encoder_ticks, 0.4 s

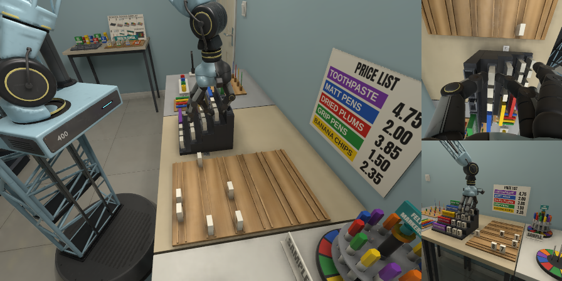R joints -61 29 -48 119 35 43 147, 580 214 170, 4 4 -100, -91 -40 -5, 10, tips 0 -18 175, 30 94 176, 0 15 178, -30 98 175. Torso joints 546. Base. Camera 748 -404 525, -23 76 -61, 96 27 -3
1350,2380,1498,3404,2441,2536,3726,10,0,-18,175,30,94,176,0,15,178,-30,98,175,546,0,0,2048

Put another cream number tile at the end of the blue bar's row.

1349,2379,1497,3407,2441,2534,3726,14,0,-20,175,30,96,175,0,18,178,-30,100,174,546,0,0,2048
